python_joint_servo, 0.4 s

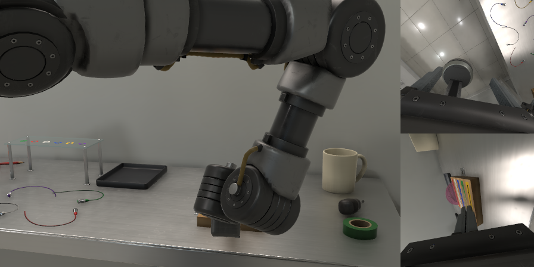R joints 38 94 -121 123 72 -46 -15, 308 -659 44, 70 -55 -46, -36 29 -89, 0. L joints 138 -16 -131 75 -44 57 -172, 525 -54 315, 0 0 -100, 0 -100 0, 110. Torso joints 693. Camera -354 -195 360, 84 -51 -20, -52 -86 -1
right.servo_j([0.665, 1.640, -2.119, 2.141, 1.259, -0.805, -0.254])
right.gripper.move(0.000)
left.servo_j([2.404, -0.272, -2.290, 1.311, -0.767, 1.000, -3.006])
left.gripper.move(0.110)
torso.move(0.693)

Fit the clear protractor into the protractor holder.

right.servo_j([0.712, 1.819, -1.887, 2.193, 0.611, -0.823, 0.133])
left.servo_j([2.405, -0.271, -2.290, 1.312, -0.767, 1.000, -3.006])
